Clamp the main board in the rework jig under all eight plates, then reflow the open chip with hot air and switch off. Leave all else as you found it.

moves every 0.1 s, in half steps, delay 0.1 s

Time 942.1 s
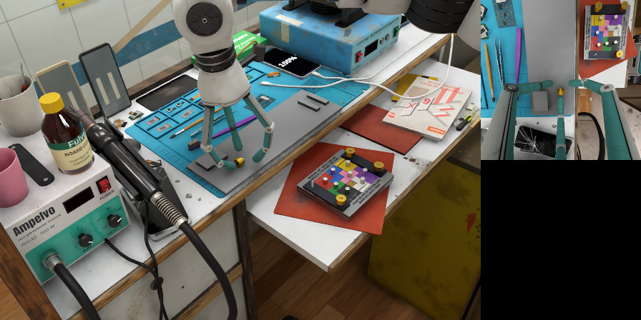C541 R488630407511599511523508403038t500475700i522513700m478512700e568567416

hold
hold
hold
R504496499
R508496501
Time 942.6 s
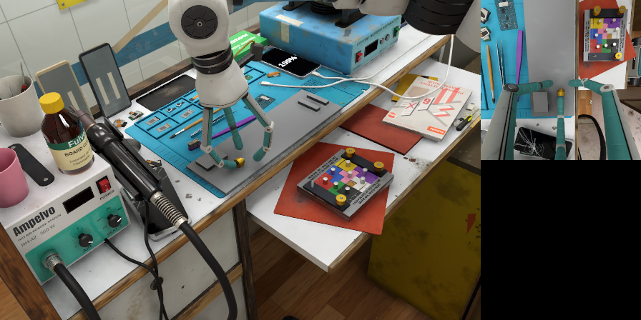C541 R489630407513598512523509403038t500475700i522513700m478512700e567566415

R512492504
R512490506
R512490506
R512490506
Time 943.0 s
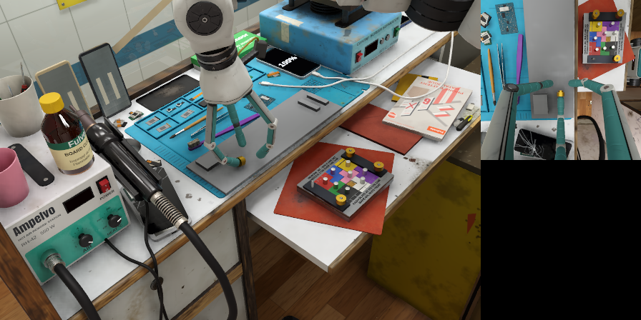C541 R490629409512598512523509403038t500475700i522513700m478512700e569566417

R513492508
R511492509
R511494509
R512494506
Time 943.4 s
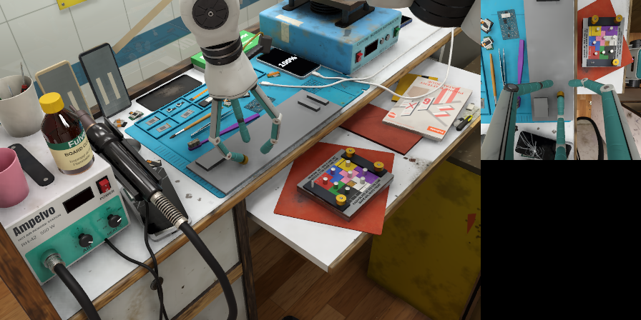C541 R492628410512598512523509403038t500475700i522513700m478512700e571565419

R512496506
R510496507
R508492504
R504488502500494500500
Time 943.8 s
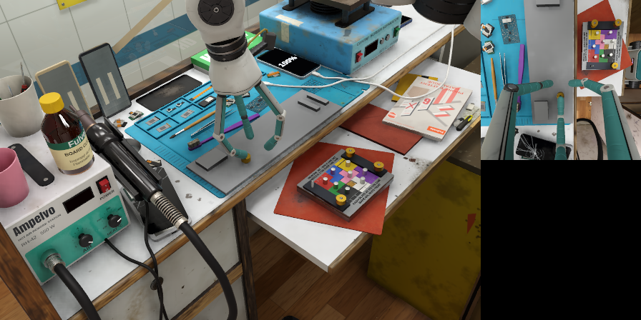C541 R494628412512598512523509403038t500475700i522513700m478512700e572565420

R498488494494466502500e505496504
R492494489488434504500
R487500485482408506500
R486504483480396507500
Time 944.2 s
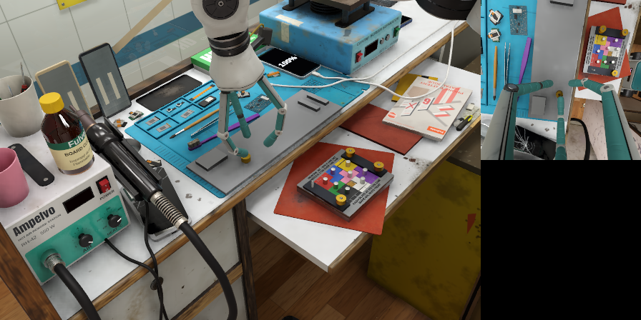C541 R494627412510599511538507408038t500475700i522513700m478512700e574564421

R485508486481400508500
R488508486483410507500
R491506491487440506500
R495502493492468503500
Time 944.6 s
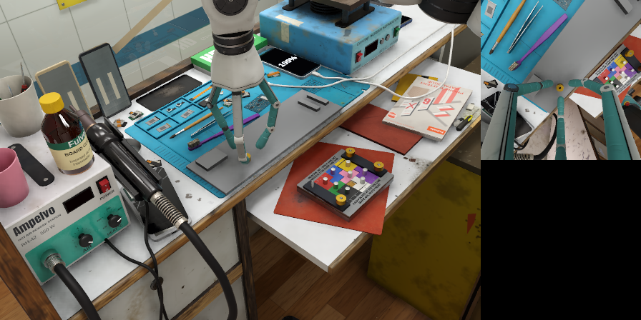C541 R490628409501600502585500447038t500475700i522513700m478512700e576567425

hold
hold
hold
hold
R500510497t500506500i495497500m505497500
